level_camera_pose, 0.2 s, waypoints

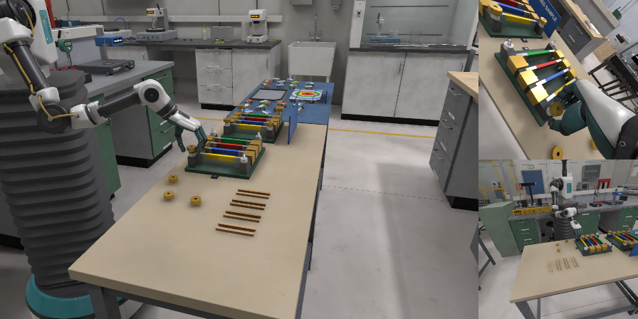R -169 447 1039, 0 100 -1, 99 0 15, 35, tips 15 22 125, 21 72 125, 4 71 125, -12 72 122, -27 74 109. Base. Camera 1381, -1 43 90, 100 1 0
R458612510500600499599500515035t500500500i500500500m500500500r500500500l500500500 B500500500

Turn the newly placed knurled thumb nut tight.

R458612510500600500561500579033m500499500r500499500l499501500
